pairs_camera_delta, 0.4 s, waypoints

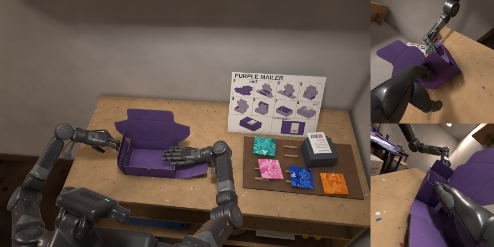R -19 204 1432, -44 60 67, -89 -39 -23, 27, tips 49 106 74, 27 144 97, 4 153 102, -18 145 97, -39 124 83. L -340 118 1402, 32 46 83, -95 18 26, 63, tips 15 -8 124, 23 -86 126, 6 -85 125, -10 -40 66, -21 -39 59. Base. Camera 1241, -5 -63 -77

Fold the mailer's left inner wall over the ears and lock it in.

R: position x=+0 y=+9 z=+6 rotation rx=-0.9 ry=+0.9 rz=-0.8 grip=+4 thumb thumb_x=+5 thumb_y=-4 thumb_z=+3 index index_x=+0 index_y=+0 index_z=+0 middle middle_x=+0 middle_y=+0 middle_z=+0 ring ring_x=+0 ring_y=+0 ring_z=+0 little little_x=-1 little_y=-3 little_z=+4 | L: position x=+48 y=+0 z=+0 rotation rx=-0.3 ry=+9.4 rz=-2.7 grip=-3 thumb thumb_x=+0 thumb_y=-2 thumb_z=+0 index index_x=+0 index_y=+2 index_z=+0 middle middle_x=+1 middle_y=+0 middle_z=+1 ring ring_x=+0 ring_y=+0 ring_z=+0 little little_x=+0 little_y=+0 little_z=+0
